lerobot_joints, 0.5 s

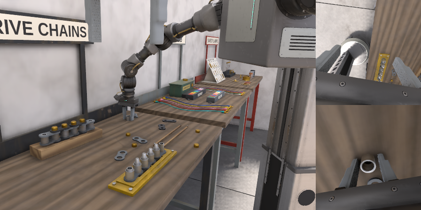R joints 70 50 -123 56 -41 13 49, 480 -580 15, 0 0 -100, 83 -55 0, 39. L joints 140 44 -136 109 -71 30 -164, 481 380 448, -1 0 -100, 77 -64 0, 110. Torso joints 932. Base. Camera 470 760 440, -11 -96 -25, -99 11 3
{"right_j1.pos": 69.7, "right_j2.pos": 50.4, "right_j3.pos": -123.0, "right_j4.pos": 55.7, "right_j5.pos": -41.4, "right_j6.pos": 13.3, "right_j7.pos": 48.9, "right_grip.pos": 36, "left_j1.pos": 139.7, "left_j2.pos": 43.5, "left_j3.pos": -136.4, "left_j4.pos": 108.8, "left_j5.pos": -71.4, "left_j6.pos": 29.6, "left_j7.pos": -164.3, "left_grip.pos": 100, "t1.pos": 932.4, "forward.pos": 0.0, "left.pos": 0.0, "turn_left.pos": 0.0}

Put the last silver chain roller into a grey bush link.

{"right_j1.pos": 70.9, "right_j2.pos": 51.2, "right_j3.pos": -122.9, "right_j4.pos": 57.2, "right_j5.pos": -42.3, "right_j6.pos": 12.8, "right_j7.pos": 48.9, "right_grip.pos": 0, "left_j1.pos": 139.7, "left_j2.pos": 43.6, "left_j3.pos": -136.4, "left_j4.pos": 108.8, "left_j5.pos": -71.4, "left_j6.pos": 29.6, "left_j7.pos": -164.3, "left_grip.pos": 100, "t1.pos": 932.5, "forward.pos": 0.2, "left.pos": 0.0, "turn_left.pos": 0.0}
